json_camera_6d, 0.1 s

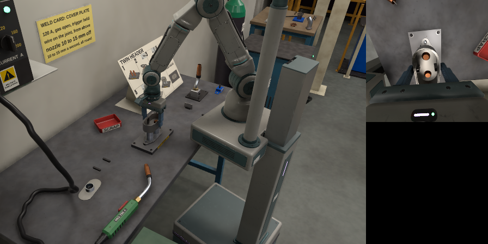R -133 -4 1354, -4 81 58, -88 -30 36, 70. Base. Camera 892, 5 -81 -58
{"arm": {"position": [-0.133, -0.004, 1.354], "rotation": [-0.468, 0.502, -0.727, -0.883, -0.303, 0.359], "gripper": 0.070}, "base": [0.000, 0.000, 0.000]}

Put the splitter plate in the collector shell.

{"arm": {"position": [-0.133, -0.011, 1.348], "rotation": [-0.468, 0.502, -0.727, -0.883, -0.303, 0.359], "gripper": 0.070}, "base": [0.000, 0.000, 0.000]}
